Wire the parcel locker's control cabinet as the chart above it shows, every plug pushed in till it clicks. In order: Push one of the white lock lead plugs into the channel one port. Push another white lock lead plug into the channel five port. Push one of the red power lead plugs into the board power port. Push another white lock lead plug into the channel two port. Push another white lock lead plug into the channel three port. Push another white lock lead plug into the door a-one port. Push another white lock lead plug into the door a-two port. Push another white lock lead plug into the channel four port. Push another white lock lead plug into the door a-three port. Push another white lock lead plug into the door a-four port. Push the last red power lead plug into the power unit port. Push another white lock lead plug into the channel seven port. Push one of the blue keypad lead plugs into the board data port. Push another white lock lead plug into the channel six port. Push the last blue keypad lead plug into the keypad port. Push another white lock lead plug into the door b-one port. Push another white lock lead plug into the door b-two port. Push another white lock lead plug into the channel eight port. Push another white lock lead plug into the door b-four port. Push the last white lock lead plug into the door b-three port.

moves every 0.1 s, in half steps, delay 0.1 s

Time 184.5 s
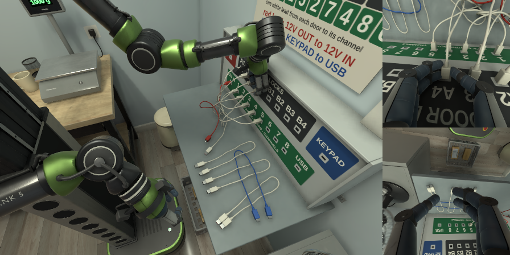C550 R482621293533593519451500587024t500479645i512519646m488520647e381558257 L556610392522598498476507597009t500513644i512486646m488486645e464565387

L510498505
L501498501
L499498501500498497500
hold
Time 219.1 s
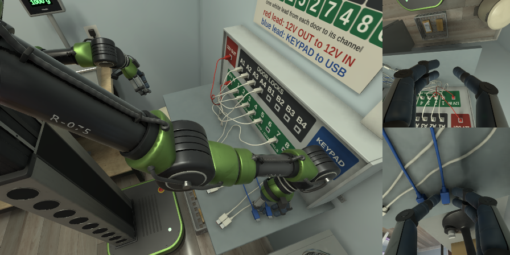C550 R555658297504598482600497504021t500481646i512519646m488518647e492569297 L444621416537593504490500600024t500521646i512480646m488480646e340558386

hold
R497496506
R497500503
R497504503t500500501
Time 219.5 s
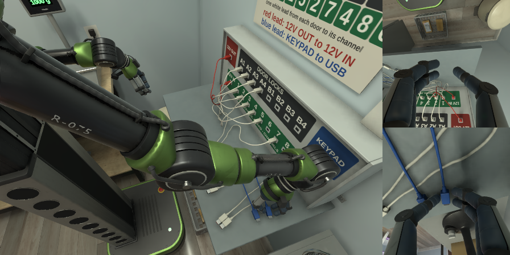C550 R555658298504598482600497504021t500481645i512518647m488518647e492569297 L444621416537593504490500600024t500521646i512480646m488480646e340559386

hold
hold
hold
hold
Rt500505500i500496500m500495500
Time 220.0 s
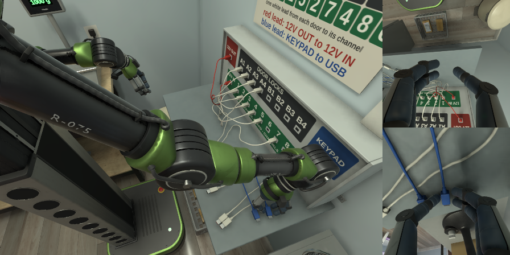C550 R555658298504598482600497504021t500481646i512518646m488518647e492569297 L444621416537593504490500600024t500521646i512480646m488480646e340558386

R497504500
Rt500506500i500496500m500495500
Rt500506500i500496501m500494500
Rt500500499i500496500m500499499
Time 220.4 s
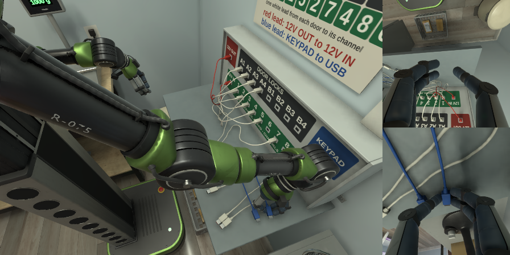C550 R555658298504598482600497504014t500484646i512516646m488515647e492569297 L444621416537593504490500600024t500521646i512480646m488480646e340558386

Rt500505498i500497499m500496498
Rt500511495i500493497m500491496
Rt500518492i500489495m500487495
Ri500488495m500486494
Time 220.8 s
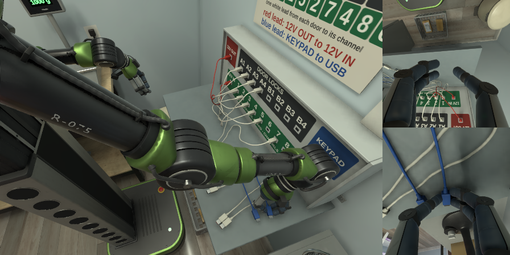C550 R556658298504598482600497504012t500486645i512515646m488514647e492569297 L444621416537593504490500600024t500521646i512480646m488480646e340558386

hold
hold
R496502498
R496498498500500497500
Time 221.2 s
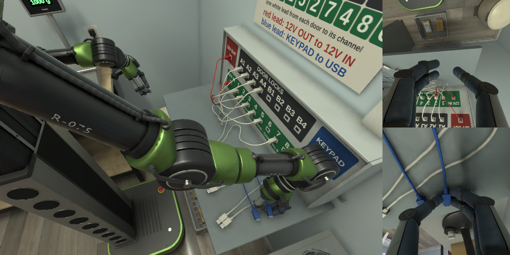C550 R556658298504598482600496504011t500487645i512514646m488514646e492569297 L444621416537593504490500600024t500521646i512480646m488480646e340558386

R499490499499500490500
R496478501502496476500
R494462505506488459500t500513495i500490497m500488496
R487450512510470449500t500511495i500491497m500489496
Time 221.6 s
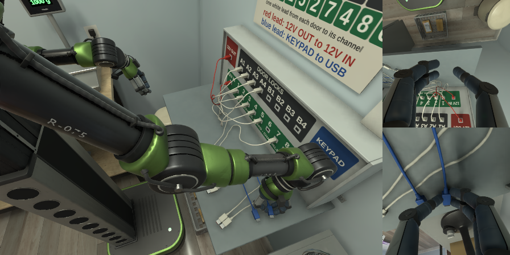C550 R556656299514598484599487506011t500487645i512515646m488514646e483575296 L444621416537593504490500600024t500521646i512480646m488480646e340558386

R488440522512442445500t500513495i500490497m500488496
R492440529511416451500t500515494i500488496m500486495
R500446535504394461500t500515493i500487495m500486494
R506454538494384473500
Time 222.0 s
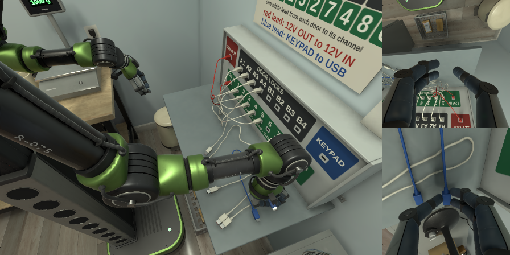C550 R555648302540591498587462532011t500487645i512514646m488514647e466582294 L444621416537593504490500600024t500521646i512480646m488480646e340558386

R512462539484380483500t500514494i500489496m500487495
R516470540476378489500t500510496i500491497m500490496
R521474543468378495500
R526476545462380500500t500512495i500490496m500489496
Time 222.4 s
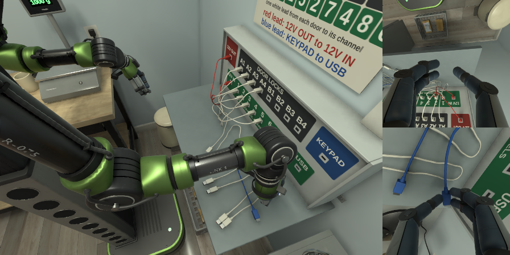C550 R558642309544588520545460580011t500486645i512514646m488514647e457584293 L444621416537593504490500600024t500521646i512480646m488480646e340558386

R535478546456384503500t500514494i500489495m500487495
R549482550455392507500t500516493i500487495m500486494
R564486550456408511500
R568490546464428514500
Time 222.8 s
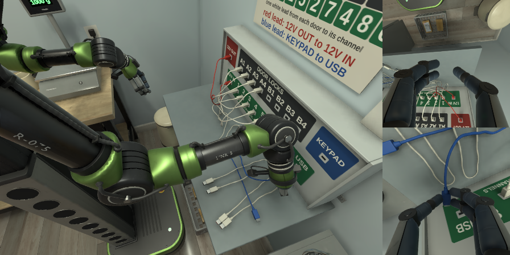C550 R564639317528594522488481597011t500486645i512514646m488514646e462583296 L444621416537593504490500600024t500521646i512480646m488480646e340558386

R560494537476454512500
R545496524486474508500t500514494i500489496m500488495
Rt500513495i500490496m500489496
Rt500511496i500491497m500490497
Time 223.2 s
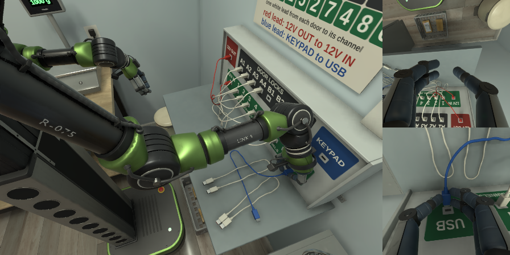C550 R573639322517598514463493593011t500486645i512514646m488514646e476577302 L444621416537593504490500600024t500521646i512480646m488480646e340558386

R500498500
Rm500490496
Rt500511496
hold
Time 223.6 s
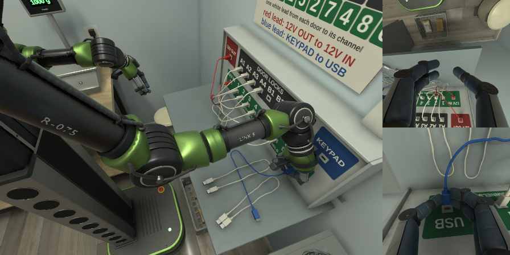C550 R573639322517598514463493593011t500486645i512514646m488514647e476577302 L444621416537593504490500600024t500521646i512480646m488480646e340558386

R501498501500502500500
R506498503500506503500
R508498506498508504500
R510498505
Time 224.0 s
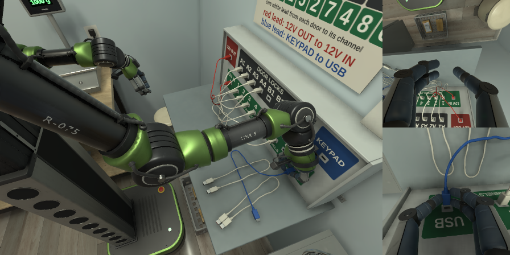C550 R574639323516598513465493593011t500486645i512514646m488514647e478576303 L444621416537593504490500600024t500521646i512480646m488480646e340558386

R510498505
R508498503
R507498502
R507498502
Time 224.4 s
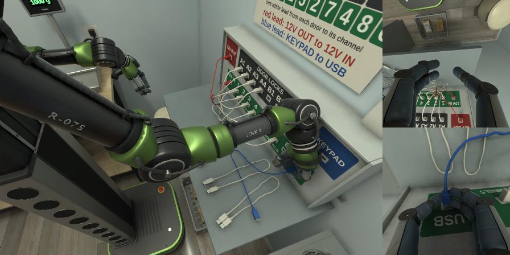C550 R576639324515598512467493594011t500486645i512514646m488514647e481575304 L444621416537593504490500600024t500521646i512480646m488480646e340558386

Rm500490496
Rt500513495i500489496m500488496
Rt500515494i500488495m500487495
Rt500516493i500487495
Rm500486494
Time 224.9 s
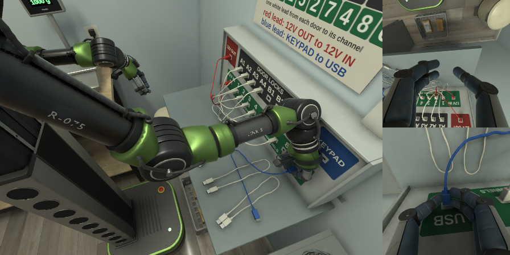C550 R576639324515598512467493594011t500486645i512514646m488514647e481575304 L444621416537593504490500600024t500521646i512480646m488480646e340558386

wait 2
R504498502t500518491i500485493m500484493
R507498502t500527485i500478489m500477489
R513498505t500528484i500477488m500476488
R520498506i500477489
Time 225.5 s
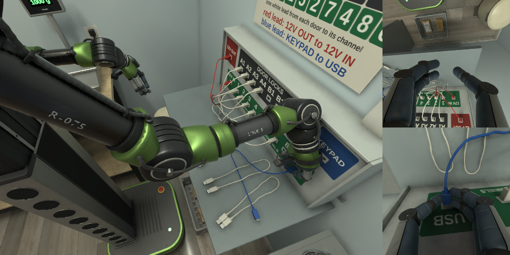C550 R576639324515598512467493594010t500487644i512514646m488513646e482574304 L444621416537593504490500600024t500521646i512480646m488480646e340558386

R525498509t500527485
R528498509
R527498508
Rt500528484i500478490
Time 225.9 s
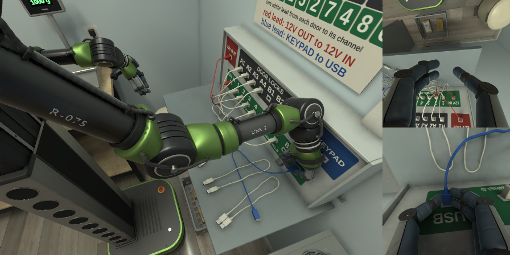C550 R578639324514598512467493594010t500487644i512514646m488513646e484573305 L444621416538593504490500600024t500521646i512480646m488480646e340558386

R511496503
R501496499
R499496499
hold
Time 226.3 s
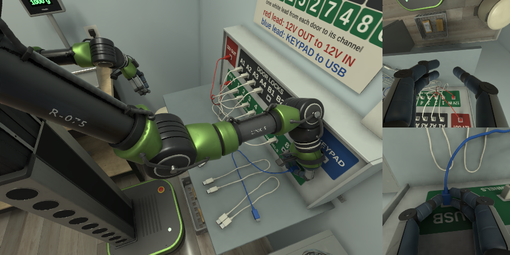C550 R578639324515598512466493594010t500487644i512514646m488513646e483573305 L444621416537593504490500600024t500521646i512480646m488480646e340558386

hold
hold
hold
R500498500t500515493i500488496m500488495
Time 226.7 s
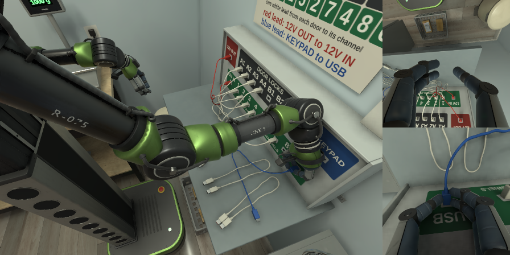C550 R578639324515598512466493594010t500487644i512514646m488513646e483574305 L444621416537593504490500600024t500521646i512480646m488480646e340558386

R497496500t500499500i500499500m500499500
R492484497503500492500t500498500i500501500m500501500
R482472495508502485500t500498500i500503500m500503500
R456456489519514471500t500498500i500504500m500504500
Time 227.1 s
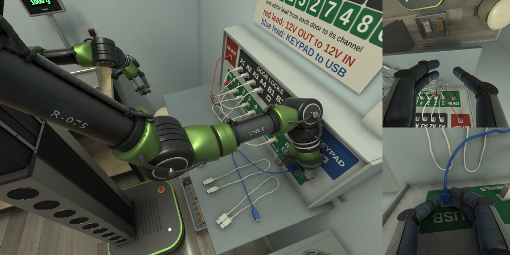C550 R577637324518597514466493594014t500484645i512516646m488515647e480575304 L444621416537593504490500600024t500521646i512480646m488480646e340558386

R428444482535530461500t500498500
R409448479556556461500t500497500i500502500m500503500
R402458480573580464500t500497500i500501500m500502500
R404470486587598473500t500497501i500501500
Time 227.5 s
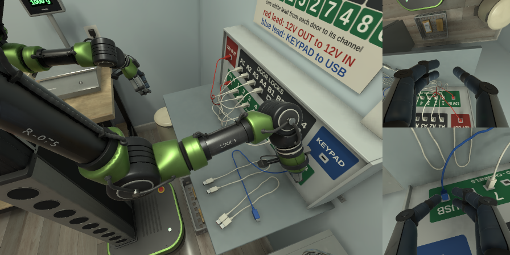C550 R568630322538588526482480596020t500482645i512519646m488518647e465582298 L444621416537593504490500600024t500521646i512480646m488480646e340558386

R408482490591608483500m500501500
R414488493591612494500
R414492496589614504500t500499500
R414496499587616514500
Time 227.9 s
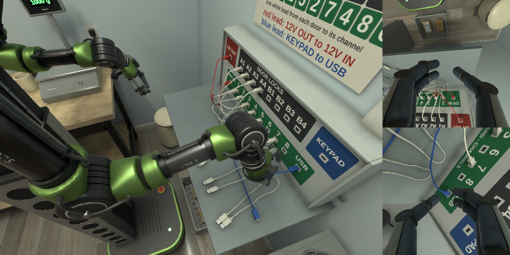C550 R553626321567566533534433566023t500479646i512519646m488520647e439586289 L444621416537593504490500600024t500521646i512480646m488480646e340558386

R412500500583618524500
R412502503578620534500
R412506506572620542500
R413510507568620552500
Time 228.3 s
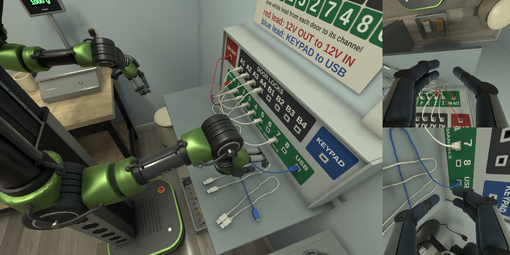C550 R541626321575564517564424508024t500479645i512520646m488520647e431585286 L444621416537593504490500600024t500521646i512480646m488480646e340558386

R415516509562618560500
R413522510554616570500
R415532512547614579500
R416548513535608590500
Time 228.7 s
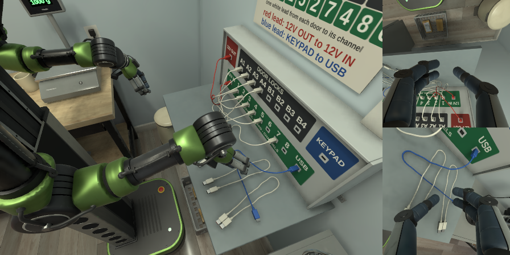C550 R527629322556583498567454442024t500479645i512520646m488520647e427585285 L444621416537593504490500600024t500521646i512480646m488480646e340558386

R417566514525598597500
R429586512510574589500
R444596511500548576500
R466586507496524554500
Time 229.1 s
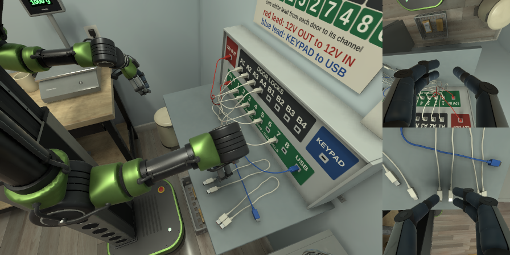C550 R514640324507600493542491410024t500479645i512520646m488520647e434586287 L444621416537593504490500600024t500521646i512480646m488480646e340558386

R481566504495510535500
R493540501
R497520500498500510500
R497506500
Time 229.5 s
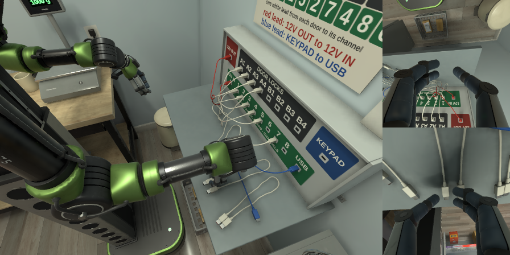C550 R510651325487599491536496407024t500479645i512520646m488520647e441586290 L444621416537593504490500600024t500521646i512480646m488480646e340558386

hold
hold
hold
R499510499t500501500m500499500
R496522498500502500500t500504499i500497499m500496499
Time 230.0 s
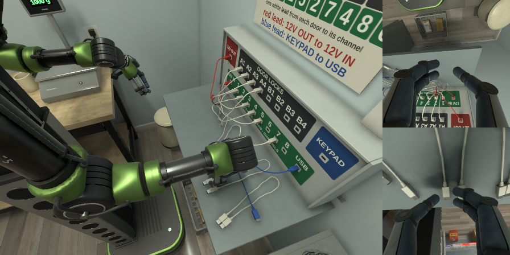C550 R510651325486599491537497407024t500479645i512520646m488520647e442586290 L444621416537593504490500600024t500521646i512480646m488480646e340558386

R494534497t500501500i500501500m500499500
R496538498t500504499i500497500m500496499
R499532499t500500501i500500501m500501500
R499524499
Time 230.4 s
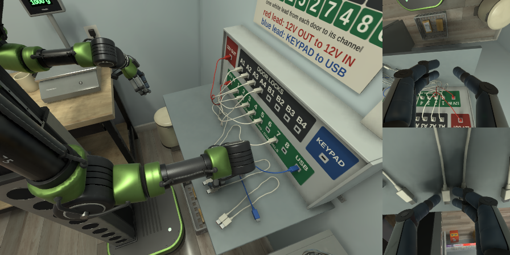C550 R510656325485598491536497407019t500482645i512518646m488517646e443586290 L444621416537593504490500600024t500521646i512480646m488480646e340558386

R500514500
R499508499t500499500
hold
hold
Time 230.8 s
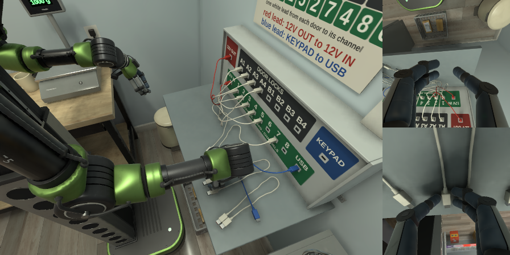C550 R510658325486599491536497407020t500481646i512518646m488518646e443586290 L444621416537593504490500600024t500521646i512480646m488480646e340558386

hold
Rt500504500i500497500m500496500
Rt500505500i500496500
Rm500496500
Rt500505500i500496500m500495500
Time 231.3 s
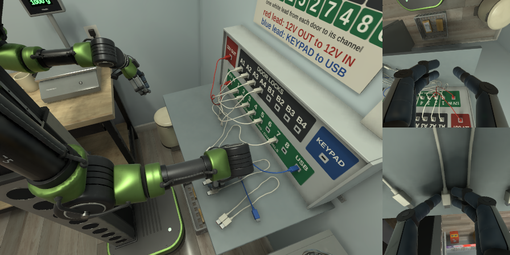C550 R510658325486599491536497407015t500484645i512516646m488516646e443586290 L444621416537593504490500600024t500521646i512480646m488480646e340558386

Rt500499500i500496500m500501500
Rt500503499i500498500m500498499
Rt500509496i500494498m500493497
Rt500516493i500489496m500488495
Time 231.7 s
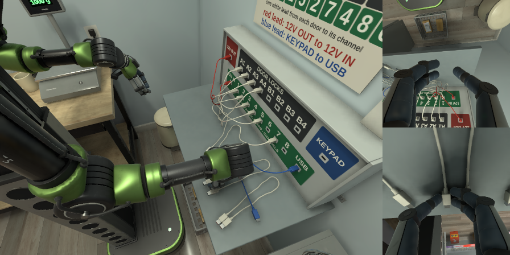C550 R510658325486599491536497407014t500485646i512515646m488515647e443586290 L444621416537593504490500600024t500521646i512480646m488480646e340558386

Rt500517492i500488495m500487495
Rt500515493
Rm500487495
Ri500487496
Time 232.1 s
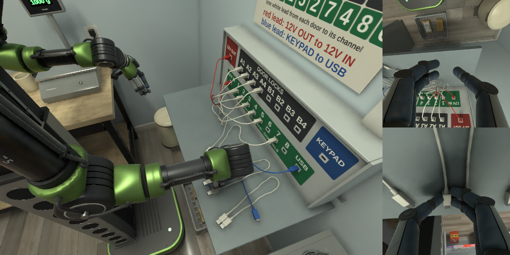C550 R510658324486599491536496407011t500487644i512515646m488515646e443586290 L444621416537593504490500600024t500521646i512480646m488480646e340558386

R499500501500500500500
R499488501502500496500
R500472500502500490500
R507444502505496479500t500512495i500489496m500489496
R518420505507488466500t500509497i500491497m500491497
